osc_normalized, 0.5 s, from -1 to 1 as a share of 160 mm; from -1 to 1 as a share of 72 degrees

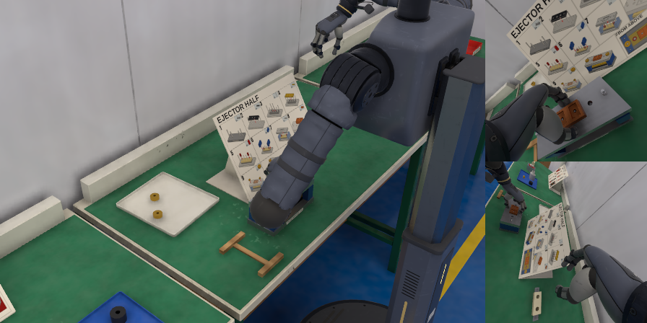R 469 -352 349, 0 1 -100, 49 87 1, 39, tips 15 20 124, 24 74 126, 6 74 125, -10 40 66, -22 39 60. L 323 88 103, 1 -1 -100, -100 -1 -1, 51, tips 15 -14 124, 24 -80 125, 6 -80 125, -10 -42 57, -22 -41 51. Base. Camera -440 1203 1115, 53 -64 -57, -77 -64 0

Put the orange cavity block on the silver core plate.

[0.000, 0.000, 0.000, 0.000, 0.000, 0.000, 0.19, 0.000, 0.000, 0.000, 0.000, 0.000, 0.000, 0.000, 0.000, 0.000, 0.000, 0.000, 0.000, 0.000, 0.000, 0.000, 0.025, 0.024, 0.125, 0.000, 0.000, 0.000, 0.69, 0.017, -0.218, -0.044, -0.009, 0.103, -0.012, 0.000, 0.105, -0.020, 0.001, 0.009, 0.016, 0.006, 0.009, 0.016, 0.000, 0.000, 0.000]
